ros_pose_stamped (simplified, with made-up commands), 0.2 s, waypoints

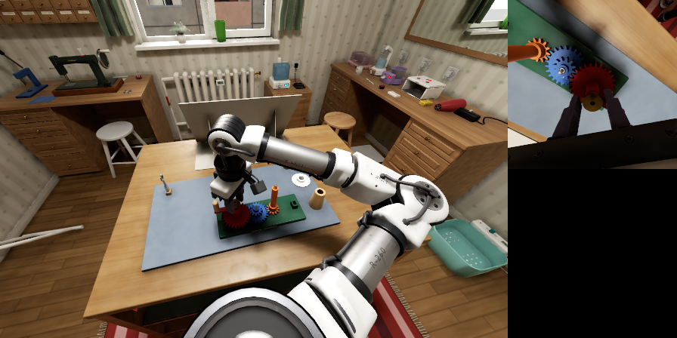R 567 51 105, 0 0 -100, -87 49 0, 35. Base. Head 0 44. Camera 252 0 544, 72 0 -70, 0 -100 0
pose: {position: {x: 0.5673, y: 0.0514, z: 0.1054}, orientation: {x: 0.507, y: -0.862, z: 0.000, w: 0.000}}
gripper: {position: 0.0353}
base: {forward: 0.0000, left: 0.0000, turn_left: 0.000}
head: {pan: -0.001, tilt: 0.771}

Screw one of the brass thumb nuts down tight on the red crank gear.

pose: {position: {x: 0.5675, y: 0.0512, z: 0.1051}, orientation: {x: 0.507, y: -0.862, z: 0.000, w: 0.000}}
gripper: {position: 0.0003}
base: {forward: 0.0002, left: 0.0000, turn_left: 0.000}
